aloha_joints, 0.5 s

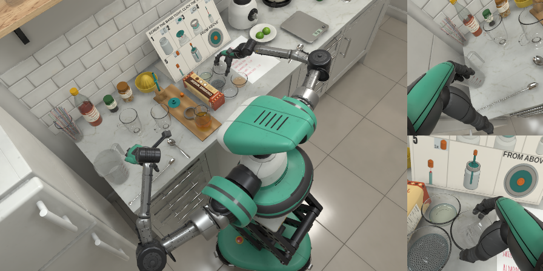R joints 117 86 -115 99 -90 39 -139, 557 -407 951, 16 44 -88, 94 -34 0, 76, tips 15 1 125, 24 93 125, 6 92 125, -10 41 58, -22 41 52. L joints 89 76 -42 130 84 -98 49, 409 256 1137, 0 0 -100, -100 0 0, 96, tips 15 12 123, 21 -106 124, 4 -106 125, -13 -107 122, -28 -104 102. Torso joints 232. Base. Camera -217 461 2229, 40 -33 -85, -78 -62 -12
[1.548, 1.320, -0.739, 2.270, 1.458, -1.717, 0.863, 1.00, 0.015, 0.012, 0.123, 0.021, -0.106, 0.124, 0.004, -0.106, 0.125, -0.013, -0.107, 0.122, -0.028, -0.104, 0.102, 2.043, 1.501, -2.009, 1.720, -1.566, 0.677, -2.420, 0.79, 0.015, 0.001, 0.125, 0.024, 0.093, 0.125, 0.006, 0.092, 0.125, -0.010, 0.041, 0.058, -0.022, 0.041, 0.052, 0.232, 0.000, 0.000, 0.000]

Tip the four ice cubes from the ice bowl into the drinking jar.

[1.548, 1.322, -0.739, 2.270, 1.459, -1.716, 0.863, 1.00, 0.015, 0.012, 0.123, 0.021, -0.106, 0.124, 0.004, -0.106, 0.125, -0.012, -0.107, 0.122, -0.028, -0.104, 0.102, 2.101, 1.524, -1.916, 1.786, -1.569, 0.826, -2.393, 0.63, 0.017, 0.029, 0.124, 0.023, 0.076, 0.126, 0.006, 0.078, 0.124, -0.010, 0.042, 0.056, -0.021, 0.041, 0.051, 0.232, 0.000, 0.000, 0.000]
